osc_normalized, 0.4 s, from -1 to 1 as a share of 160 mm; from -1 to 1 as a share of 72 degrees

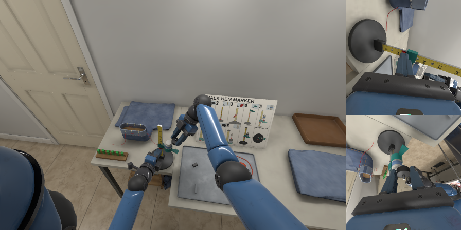R 550 148 1016, -37 39 -84, -71 -71 -2, 36. L 511 229 929, 93 -2 -36, 35 -3 93, 0. Base. Camera 107 25 1671, 66 21 -72, 30 -95 0

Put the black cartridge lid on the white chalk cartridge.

[-0.011, 0.146, -0.038, 0.006, -0.004, 0.037, 0.37, 0.000, 0.000, 0.000, 0.000, 0.000, 0.000, 1.00, 0.000, 0.000, 0.000]
